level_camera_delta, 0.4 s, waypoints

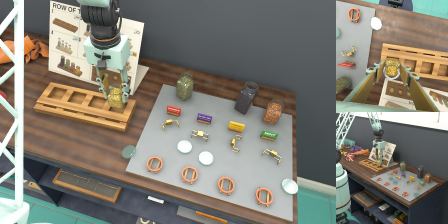R -167 722 652, 0 100 0, -97 0 23, 57. Base. Camera 1656, 3 78 62, 100 -4 0

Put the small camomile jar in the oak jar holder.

R501502500500500501491 B500500500
